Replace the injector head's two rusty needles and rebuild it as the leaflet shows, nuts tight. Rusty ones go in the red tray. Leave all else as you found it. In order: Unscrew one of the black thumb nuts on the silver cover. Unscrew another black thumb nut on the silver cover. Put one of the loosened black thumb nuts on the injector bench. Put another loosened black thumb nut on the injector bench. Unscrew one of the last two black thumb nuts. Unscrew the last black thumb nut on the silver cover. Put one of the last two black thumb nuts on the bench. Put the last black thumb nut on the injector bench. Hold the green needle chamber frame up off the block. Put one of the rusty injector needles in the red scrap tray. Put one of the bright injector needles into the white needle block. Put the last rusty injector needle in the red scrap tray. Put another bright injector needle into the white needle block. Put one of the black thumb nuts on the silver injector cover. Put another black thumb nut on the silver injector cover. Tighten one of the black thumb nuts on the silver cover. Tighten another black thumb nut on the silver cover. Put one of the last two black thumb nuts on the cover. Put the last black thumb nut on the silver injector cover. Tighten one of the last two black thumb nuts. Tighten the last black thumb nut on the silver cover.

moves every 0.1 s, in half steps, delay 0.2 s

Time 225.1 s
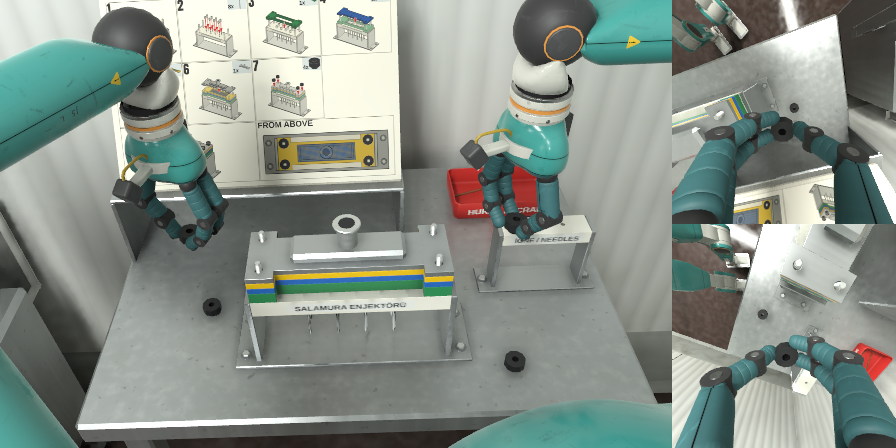C542 R542613381500600500438500578015t500484645i512514646m488518646e617558376 L453613385500600500401500517015t500517645i512487646m488483646e421554317

R423506479500404500500e423500526 L574506524501404498500
R442506485502428501500e442506519 L555506515501428498500
R464504490502454501500e464506511 L535504509500454500500
R483502496499478502500t500517493i500489496m500484495e483502504 L515502505500478500500
Rt500513495i500492497m500487496
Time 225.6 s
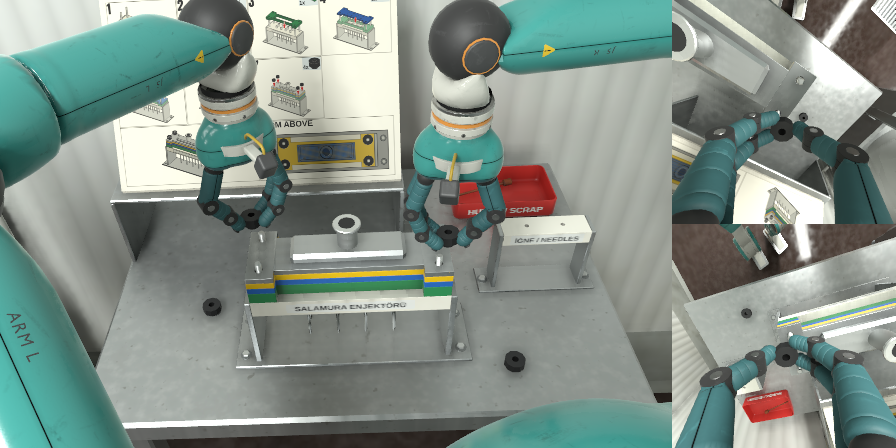C542 R525614377500600500401500513015t500484645i512514646m488518646e600559383 L470614390500600499417499444015t500517645i512487646m488483646e433550325

L500502500
hold
hold
R501504498 L500502500
R500506497 L501504498
R500508497 L501508498
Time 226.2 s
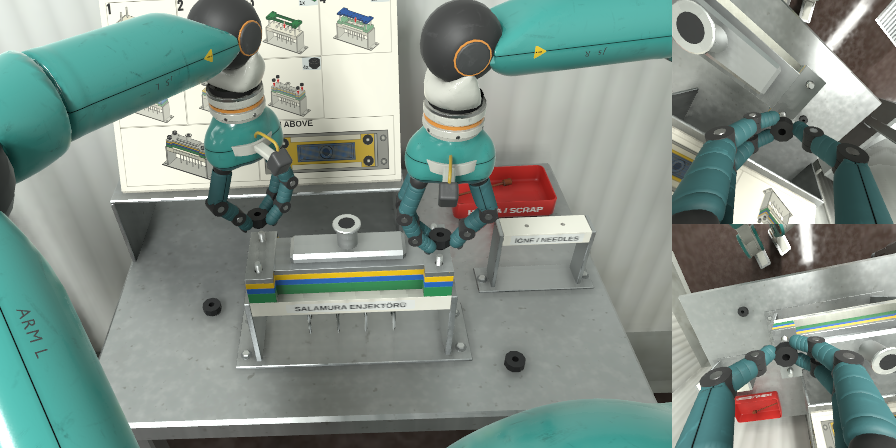C542 R524614377500600500401500510016t500483645i512514646m488518647e599559383 L470614390500600500419500442015t500517645i512487646m488483646e433551326

R500510494 L501512498
R501514496 L501514498
R500514497 L501514498
R500512500 L500510500
R500508500 L500508500
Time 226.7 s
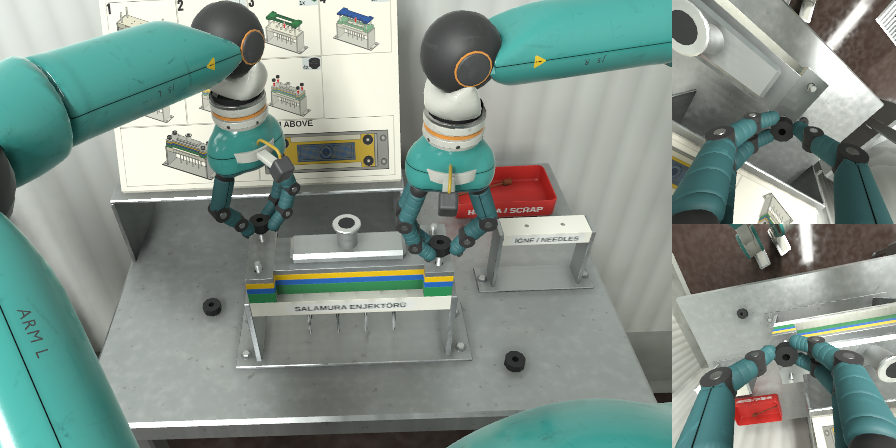C542 R524617376500600500401500511016t500483645i512514646m488518647e599560383 L471617390500600500419500442015t500517645i512487646m488483646e432552326

R500508500t500516493i500490496m500486494
Rt500518492i500488496m500484494
Rt500520491i500487495m500483494
Rm500483494 L500500500
hold
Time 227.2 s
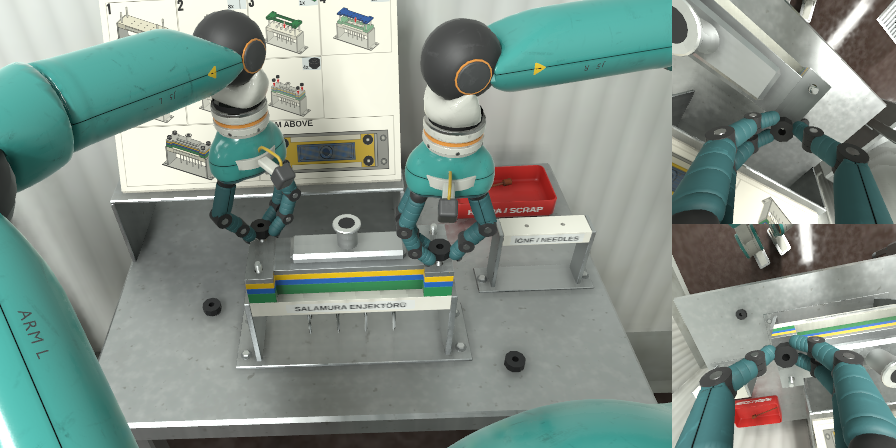C542 R524618376499600500401499511015t500484645i512514646m488518646e599561383 L471619390500600500419500442015t500517645i512487646m488483646e432552326

R500510503 L500504500
R500512503500508500500 L500506500500508500500
R499512502500548500500 L499506502500548500500
R499512502498592499500e497488495 L499504502500592500500e493510502
R499512502497612497500e495482493 L499504502500612500500
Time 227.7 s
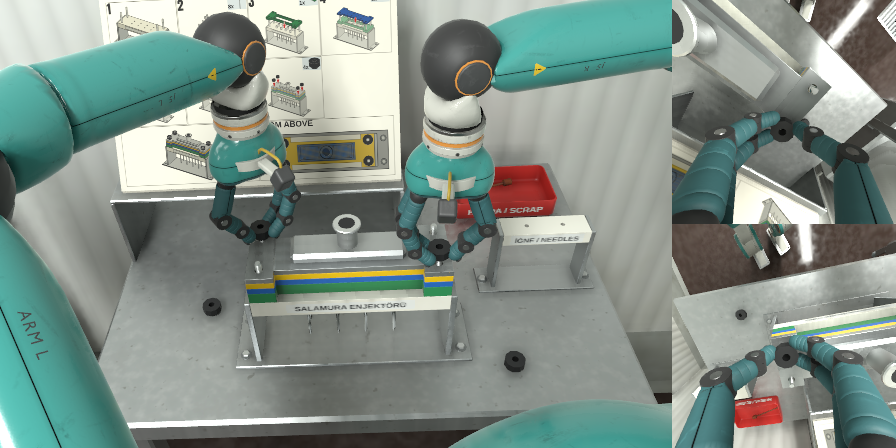C542 R524618375499600500402499518015t500484644i512514646m488518646e599560383 L471619390500600500415500448015t500517645i512487646m488483646e432553326

R497502500498618499500e495482493 L500504503499616502500
R497500500500618500500 L500502503499618502500
R499500502500616500500e499480492 L500504503500616500500
R500500500498616499500m500481493 L503504503498618499500
R500500500497616500500e498480490 L503504503500618500500
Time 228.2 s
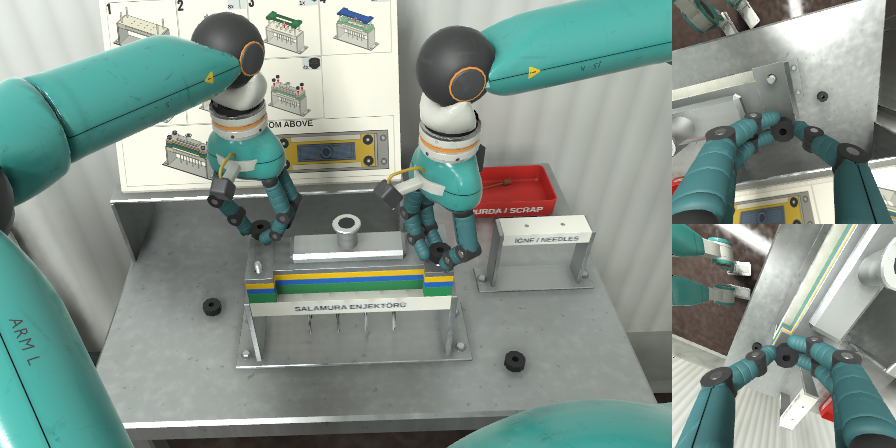C542 R523619376500600501467499594014t500484645i512512645m488519646e598555382 L470619390500600500412500548015t500518645i512488646m488483646e429557327

R502500501497618500500 L503504503500618500500
R503500500498616499500 L504502501500616500500
R501500498498616499500e496478489 L504504501500618500500
R503500497497616500500 L506504500500618500500
R504500495497616500500e500478487 L507504498500616500500e500510506
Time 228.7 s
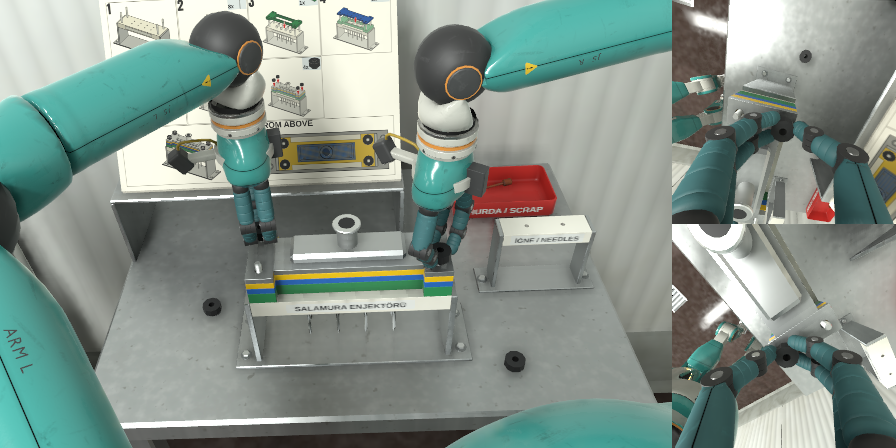C542 R523619377500600501570499572014t500485645i512512645m488519646e597550379 L470619391500600500503500600015t500517645i512488646m488483646e428563329

R504500495497616500500 L507504498500616500500t500480491m500515495
R504500493498616499500 L505504497500618500500
R504500493500616500500e497474485 L505504497500618500500
R502500491500616500500e496472483 L507504495500616500500
R501500490497616500500e493474484 L505504494498616499500
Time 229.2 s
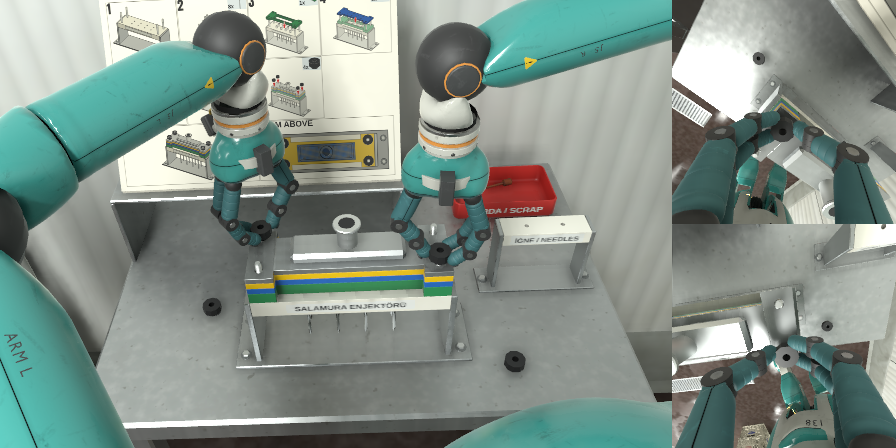C542 R524620378500600500595500470014t500484645i512512645m488518646e597544376 L471619391500600500590500543015t500517645i512487646m488483646e428566330

R499500492497616500500e493476484 L502504494498618499500
R498500490499614502500 L502504494498618499500
R498500490500616500500i500490496m500482493 L501504493498618499500
R495500490498616499500e487468478 L500504494498618499500
R495500490498614499500e489478485 L500504494500614500500
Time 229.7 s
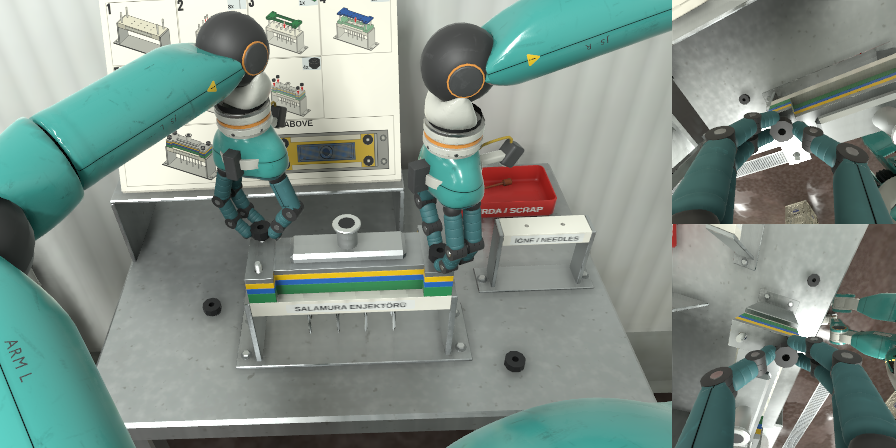C542 R525620378500600500516500401014t500483645i512511645m488517646e596538371 L471619390500600500579500439015t500517645i512487646m488483646e427570330

R495500493500612500500e497492495 L498504496500612500500
R494500495499610502500i500492497m500484494e499502502 L498504496498612499500
R494500495500606500500t500518492i500493497m500486495 L497504497498608499500t500484492i500511495m500514495
R494500495500574500500t500508497i500497499m500494498 L498504499498574499500t500493497i500505498m500506498
R495500496500530500500t500499500i500501500m500501500e499502502 L498504499498532499500t500501500i500499500m500499500
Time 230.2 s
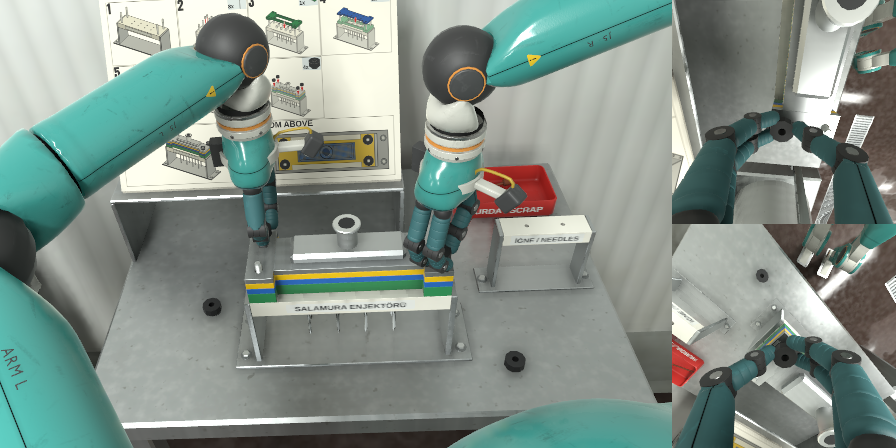C542 R525620376500600500421500438014t500483645i512511645m488517646e594535369 L471619390500600501485501401015t500517645i512487646m488483646e426572330

Rt500498500i500502500m500502500 Lt500502500i500498500m500498500
R497500500499500502500t500498500i500504500m500503500 Lt500503500i500497500m500497500
Rt500497500i500505500m500504500 Lt500503500i500496500m500496500
Rt500496500i500510501m500505500 Lt500505500i500492500m500495500
Rt500495500i500509501m500503500 Li500491500
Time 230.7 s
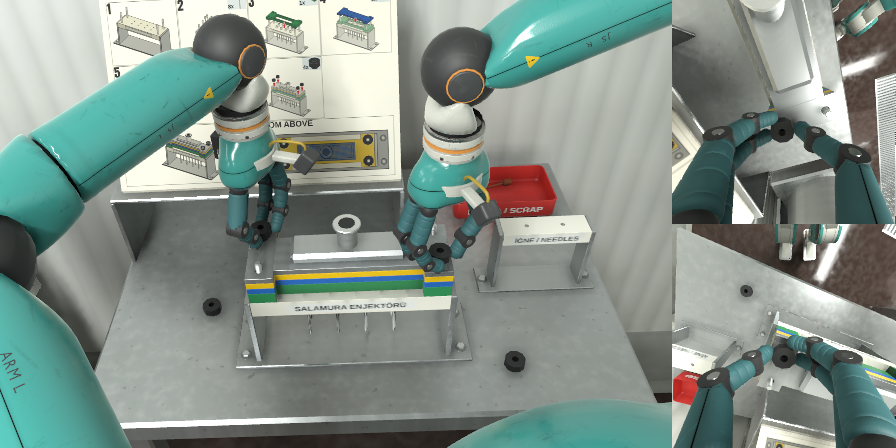C542 R524620376500600500409500459020t500479646i512513645m488519646e594535369 L471619390500600500462500408021t500520645i512484646m488479646e426573331

Rt500497500 Li500494500m500499500
R500500500500482500500t500499500 L500500500500482500500i500498501
R500500500500438500500t500501500e512530523 L500500500500438500500t500500501e501488498
R499500502500402500500 L502500501500400500500
R500500503502392501500 L502500501499388502500
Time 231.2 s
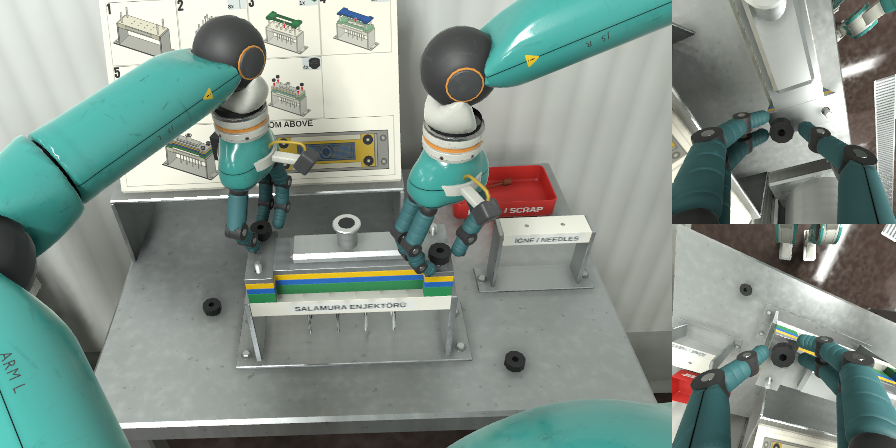C542 R524619376500600500415500448031t500475646i512523646m488523646e595538371 L471620389500600500473500404031t500524645i512476646m488476646e426572330

R500500503502388501500 L500500500500384500500
R500500500502386501500 L500498500502386501500
R499500502500386500500 L500498500500386500500e501484496
R499500502501388498500e499516510 L502500501500386500500
R500500500502388501500 L500500503500386500500
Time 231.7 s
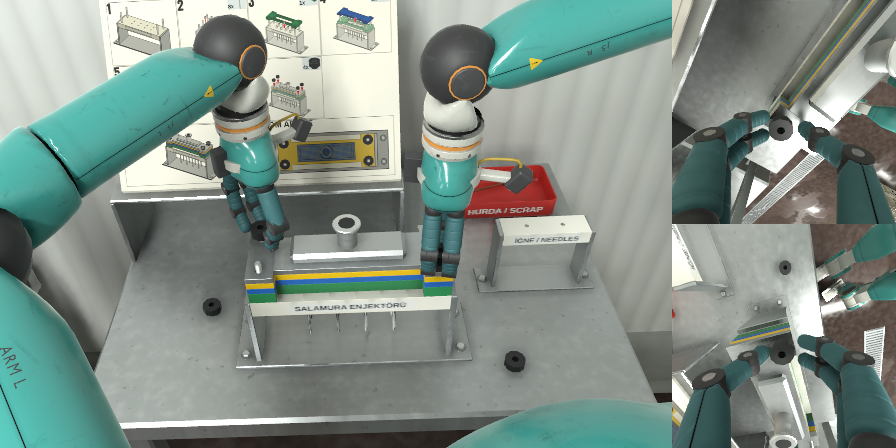C542 R524619376499600500503500400030t500475646i512523646m488523646e598546377 L471620390500600500571500430031t500524646i512476647m488476646e427569330

R498500499502388501500 L502498501500386500500
R500500500502388501500e502518510 L499500502500384500500
R500500500500388500500 L499500502500386500500
R500500500500388500500 L499500502500386500500
R500502500502388501500e501518508 L499500502500386500500
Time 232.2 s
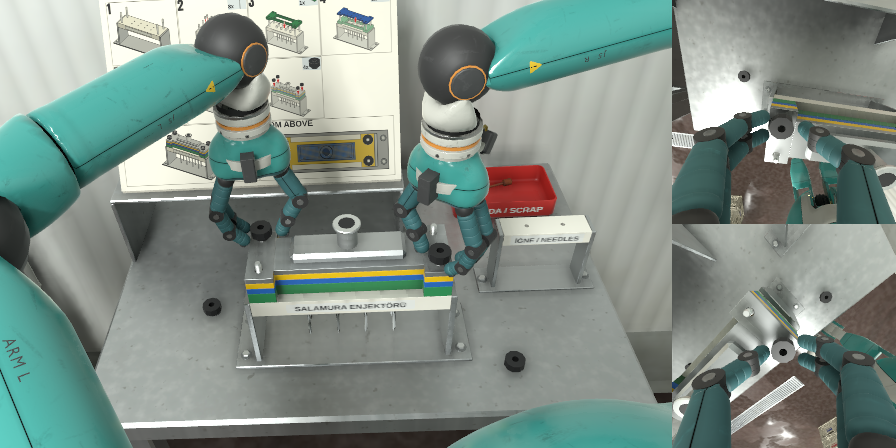C542 R524619376500600500589500454030t500476646i512523646m488523646e598551379 L471619390500600500595500531031t500524646i512476647m488476646e427566329

R500500500502388501500 L499500502502386501500
R500498500502386501500 L498500499500384500500e505480497
R500500500500386500500 L498500499500384500500
R500500500500388500500e499516507 L499498502500384500500
R500502500500388500500 L499500502500386500500
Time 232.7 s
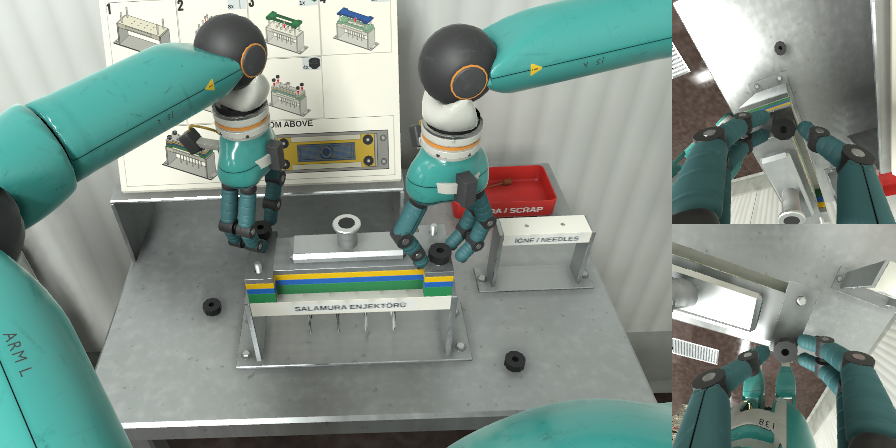C542 R524619376500600500582500557030t500476646i512523646m488523646e599557382 L471619390500600500516500599031t500524646i512476647m488476646e428562328

R502500501502386501500 L497500500500386500500
R502500501502386501500e500516506 L498500499500386500500
R502500501500388500500 L498498499500386500500e507480495
R502500501500388500500 L498500499500386500500
R502500501502388501500 L500500500500386500500
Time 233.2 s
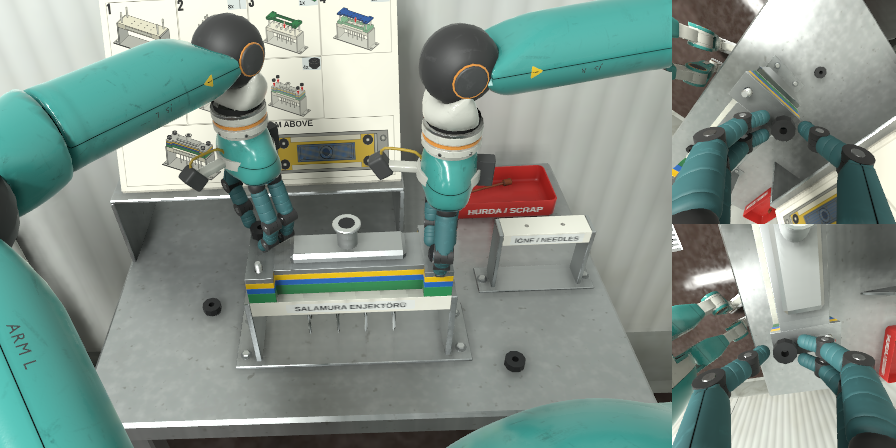C542 R524619377500600500490500599030t500476646i512523646m488523646e599561384 L470619390500600500420500560031t500524646i512476647m488476646e430558327

R502500501502388501500t500505500i500496501m500496501e499514504 L500500500500384500500t500494500i500505500m500505500
R502500501500388500500 L500498500500384500500
R500500500500404500500t500505500i500496500m500495500 L500500497500404500500t500494500i500505500e510480495
R499500502500446500500t500505500i500494500m500494500 L500500500500446500500t500494500i500505500m500505500
Rt500501500i500494500m500494500 Lt500499500i500501500m500505500
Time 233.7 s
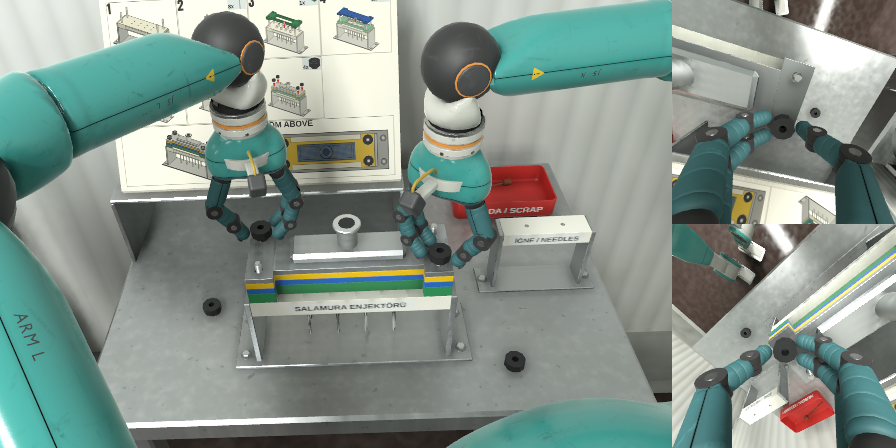C542 R524619377500600500409500541023t500480646i512520647m488520647e599566385 L470619390500600500409500459022t500519646i512480647m488480646e432553326

Ri500498500m500494500
R500500500500520500500t500508497i500495498m500495498 L500500500500520500500t500495498i500504499m500501499
R500500500500566500500t500517493i500490495m500490495e504486495 L500502500500566500500t500486495i500510497m500507498
R500500500500602500500t500524489i500485493m500485492 L500502500500602500500t500481492i500514495m500510496
R500500500500614500500 L502500501500614500500t500482492i500514495m500511496
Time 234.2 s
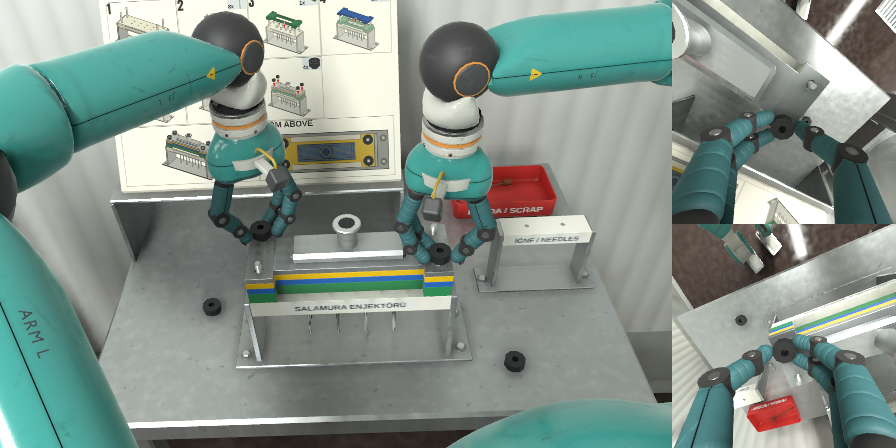C542 R524619377500600500408500539019t500481646i512517647m488516647e599565385 L470619390500600500410500457019t500518646i512481647m488483646e432553326

R500498500498616499500m500485494e501480493 L502500501500616500500t500481491i500515494m500513495
R499498502498618499500 L502500501500618500500t500479490i500516493m500514494
R497498500500618500500 L503500500500618500500t500478490i500517493m500515494
R499498502500618500500e499478492 L503500500499618502500i500516494e497512503
R499498502500616500500 L501500498499618502500
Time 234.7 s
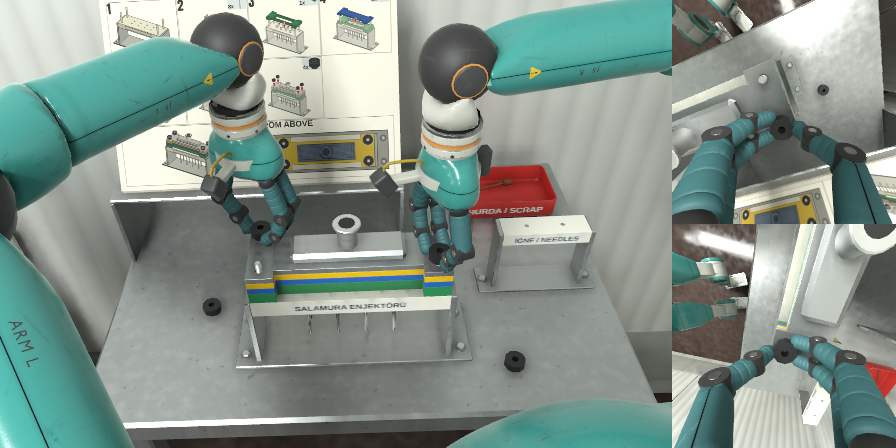C542 R524619377500600500492500600017t500482645i512515646m488516646e599561384 L470619391500600500420500560015t500516645i512484646m488484646e429559328

R499498502500618500500 L501500498498618499500
R499498502500616500500e499480492 L501500498498616499500
R500498503500618500500 L500500497500616500500
R500498503500618500500e499476489 L501500496500618500500
R500498503498616499500 L500500497499618502500
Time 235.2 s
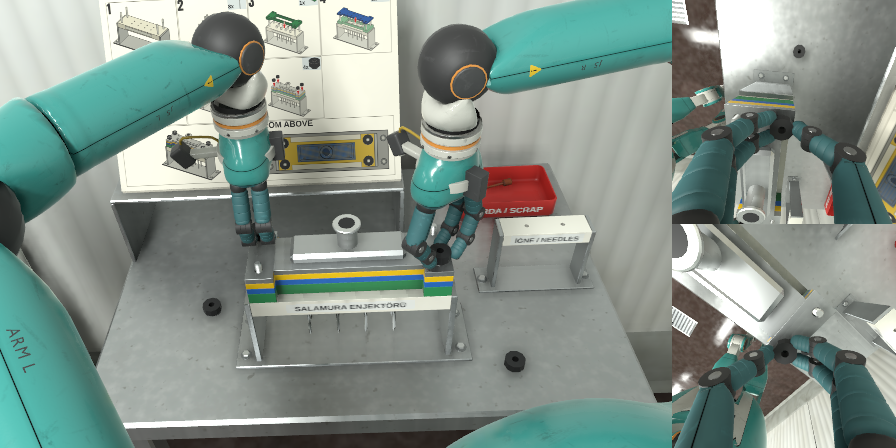C542 R524619377500600500585500552017t500482645i512515646m488516646e599555381 L471619391500600500519500598015t500516645i512484646m488484646e428563329

R500498503498618499500 L500500497499618502500
R500498503500618500500e496478489 L498500496500616500500e494508500
R500498503500618500500 L497500497500616500500
R502498501498616499500 L497500497500616500500
R502498501498616499500e496476486 L497500497500616500500
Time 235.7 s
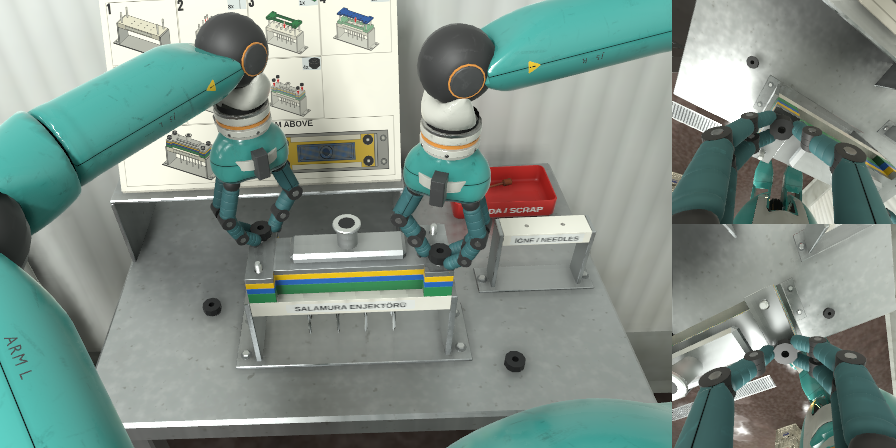C542 R523619377499600500584501446016t500482645i512515646m488516646e598550379 L471619390500600500596500527015t500516645i512484646m488484646e427567330

R502498501498618499500 L497500497500618500500
R500498500498618499500 L496500499500618500500e500504503
R500498500498618499500t500521491i500486495m500483493 L497500500499618502500
R501498498501616498500 L497500500500616500500
R501498498501616498500e494474482 L497500500500616500500
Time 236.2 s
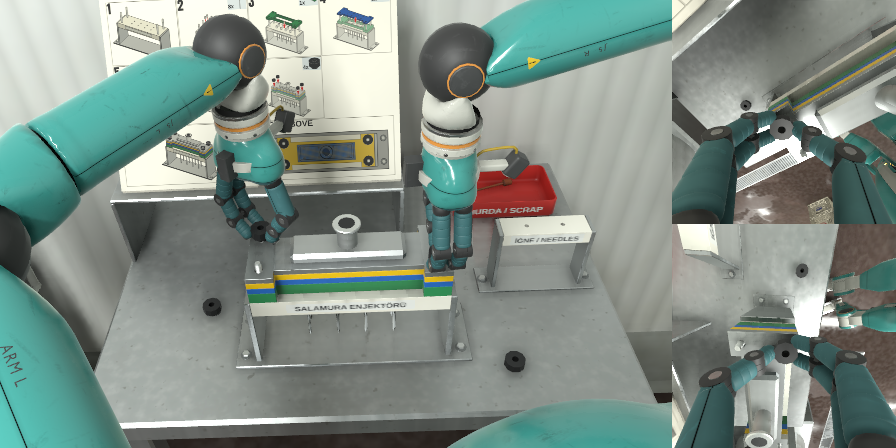C542 R524619377500600500489500401017t500483645i512516646m488516646e597544375 L471619390500600500567500426015t500516645i512484646m488484646e427570330

R498498499498618499500 L497500500500618500500
R498498499497618500500 L499500502500618500500
R498498499500600500500t500513495i500491497m500490496e493474484 L499500502500600500500t500487495i500510497m500509497
R498498499500554500500t500502499i500499499m500498499 L499500502500554500500t500498499i500502499m500502499
Rt500499500i500501500m500501500 Lt500501500i500499500m500499500
